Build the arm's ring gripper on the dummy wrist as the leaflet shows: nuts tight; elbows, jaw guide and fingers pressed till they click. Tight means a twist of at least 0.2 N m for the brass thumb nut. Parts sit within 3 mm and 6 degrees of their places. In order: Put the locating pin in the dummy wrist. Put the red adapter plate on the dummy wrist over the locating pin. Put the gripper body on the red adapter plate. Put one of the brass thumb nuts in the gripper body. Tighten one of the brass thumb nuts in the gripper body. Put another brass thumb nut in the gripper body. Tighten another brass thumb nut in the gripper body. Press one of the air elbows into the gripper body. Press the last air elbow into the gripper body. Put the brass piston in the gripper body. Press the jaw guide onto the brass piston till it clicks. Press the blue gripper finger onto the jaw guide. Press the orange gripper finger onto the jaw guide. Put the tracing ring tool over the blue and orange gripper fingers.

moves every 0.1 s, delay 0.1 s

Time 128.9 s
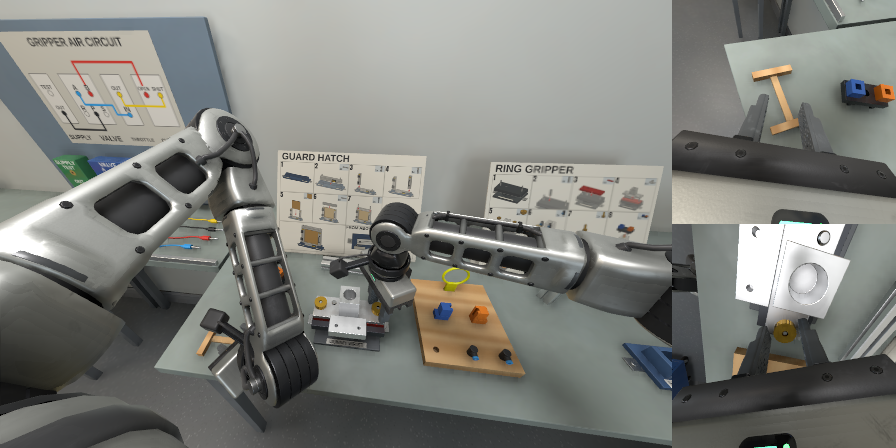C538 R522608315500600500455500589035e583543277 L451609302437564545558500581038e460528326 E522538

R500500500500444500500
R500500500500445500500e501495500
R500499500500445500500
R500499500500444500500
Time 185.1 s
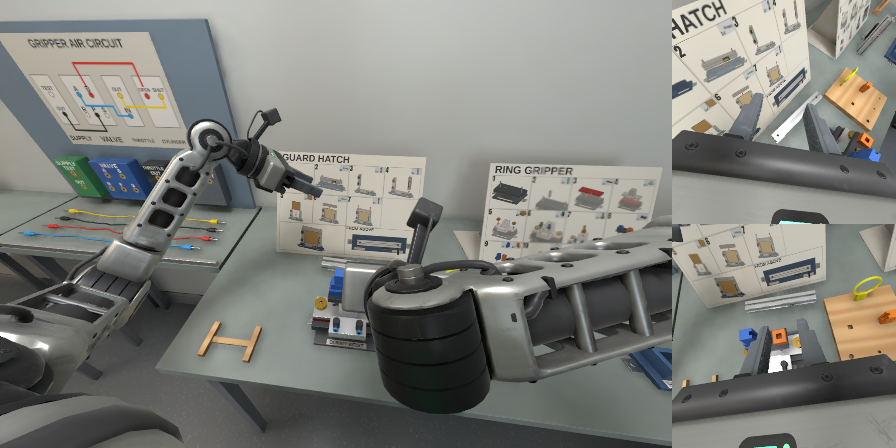C538 R522569310509564577599500488032e585529277 L489562363574558534542500409050e412575302 E522538

R559489505497503500500
R559491505497504500500
R559494505498505500500e541505452
R560496505499507500500
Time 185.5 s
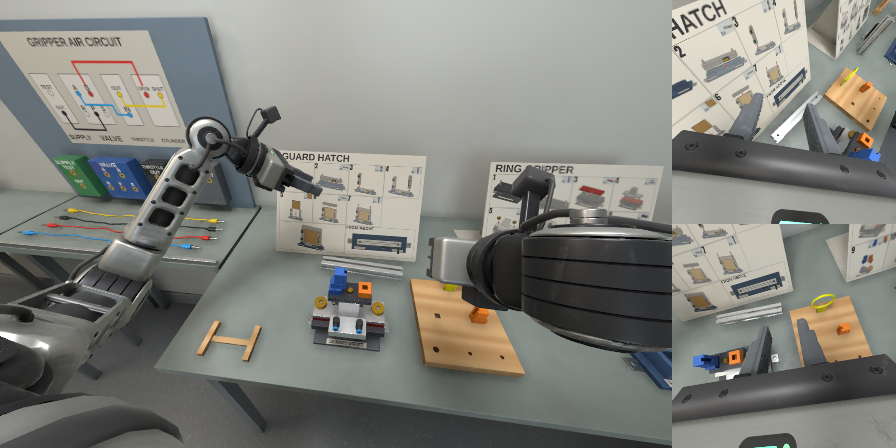C538 R551564313512567573599500483032e613527253 L488561363574558534542500409050e413575302 E522538

R560501504499509500500
R561504502500511500500
R561509500502513499500
R560512497503515498500
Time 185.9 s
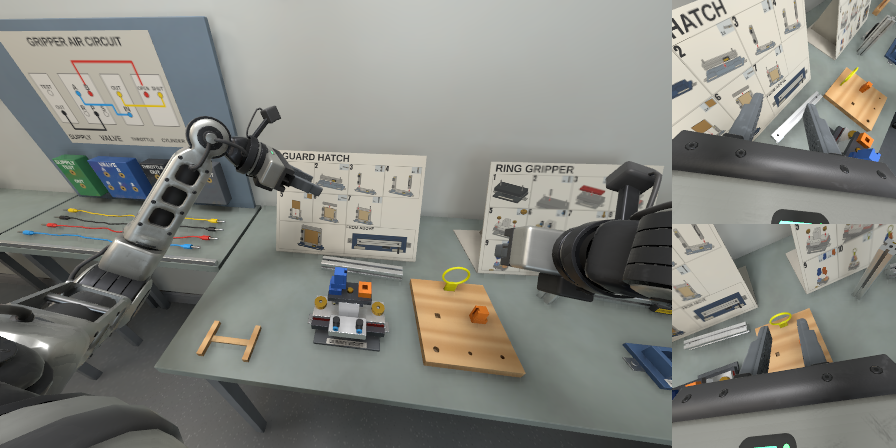C538 R574565314522567570595501470032e621529238 L488561363574558534542500409050e413575302 E522538

R559516494503517498500
R558519492504519498500
R558522490504520498500
R557522487504519497500
